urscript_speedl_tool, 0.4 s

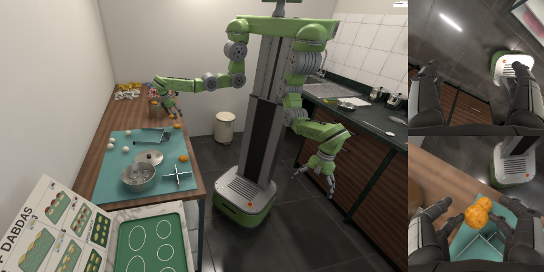R -182 604 1200, 27 93 25, 69 0 -73, 86, tips 18 -51 147, 18 50 147, -18 31 147, -18 -31 147. L 492 625 608, 0 100 0, -74 0 68, 126, tips 18 74 147, 18 -74 147, -18 -74 147, -18 74 147. Base. Camera 708, 2 54 84, 100 -3 0

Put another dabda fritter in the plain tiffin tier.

speedl(in_tool([0.106, -0.237, -0.043, 0.07, -0.01, -0.18]), a=5) # right
rq_move(82) # right
set_thumb([0.000, 0.000, 0.000]) # right
set_index([0.000, 0.000, 0.000]) # right
set_middle([0.000, 0.000, 0.000]) # right
set_ring([0.000, 0.000, 0.000]) # right
speedl(in_tool([0.000, 0.000, 0.000, 0.00, 0.00, 0.00]), a=5) # left
rq_move(0) # left
set_thumb([0.000, 0.000, 0.000]) # left
set_index([0.000, 0.000, 0.000]) # left
set_middle([0.000, 0.000, 0.000]) # left
set_ring([0.000, 0.000, 0.000]) # left
set_base([0.000, 0.000, 0.000])
